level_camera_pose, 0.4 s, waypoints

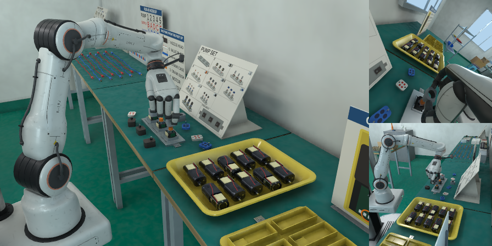R -65 506 1110, 0 100 -2, 32 -2 -95, 21, tips 24 38 154, 24 95 156, 9 64 89, -14 60 79, -31 59 72. Base. Camera 585, -1 42 91, 100 2 0
R484627527500600498532498405021t500500500i500500500m500500500r500500500l500500500 B500500500

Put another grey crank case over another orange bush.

R484629530501600498543498410006t501511497i502489496l501500500
